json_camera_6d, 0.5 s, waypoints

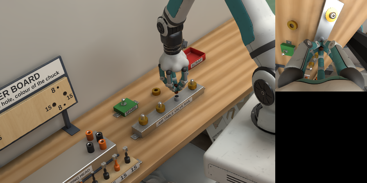R 137 -20 1643, 12 80 59, 15 57 -81, 9, tips 0 -13 146, 11 -4 148, 7 10 147, -8 10 147, -12 -4 147. Camera 1065, -12 -80 -59
{"arm": {"position": [0.137, -0.020, 1.643], "rotation": [0.980, -0.191, 0.051, 0.154, 0.573, -0.805], "gripper": 0.009, "thumb": [0.000, -0.013, 0.146], "index": [0.011, -0.004, 0.148], "middle": [0.007, 0.010, 0.147], "ring": [-0.008, 0.010, 0.147], "little": [-0.012, -0.004, 0.147]}}

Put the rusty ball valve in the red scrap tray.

{"arm": {"position": [0.151, -0.094, 1.686], "rotation": [0.992, -0.121, -0.046, 0.035, 0.593, -0.805], "gripper": 0.000, "thumb": [0.000, -0.003, 0.141], "index": [-0.006, 0.002, 0.137], "middle": [-0.003, -0.004, 0.137], "ring": [0.003, -0.004, 0.137], "little": [0.003, 0.001, 0.137]}}
